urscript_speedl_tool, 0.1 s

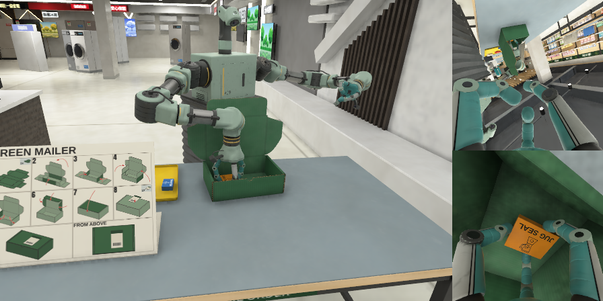R 24 522 952, -1 100 0, -24 0 97, 60, tips 0 -36 145, 35 17 146, -35 18 146. L 523 279 1285, -68 24 -70, 74 16 -66, 9, tips 0 0 147, 16 -10 108, -17 -9 108. Base. Camera 553, 1 39 92, 100 -2 0

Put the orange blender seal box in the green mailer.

speedl(in_tool([-0.005, 0.000, 0.010, 0.00, 0.00, 0.00]), a=5) # right
rq_move(174) # right
set_thumb([0.000, 0.000, 0.000]) # right
set_index([0.000, 0.000, 0.000]) # right
set_middle([0.000, 0.000, 0.000]) # right
speedl(in_tool([0.000, 0.000, 0.000, 0.00, 0.00, 0.00]), a=5) # left
rq_move(238) # left
set_thumb([0.000, 0.000, 0.000]) # left
set_index([0.000, 0.000, 0.000]) # left
set_middle([0.000, 0.000, 0.000]) # left
set_base([0.000, 0.000, 0.00])
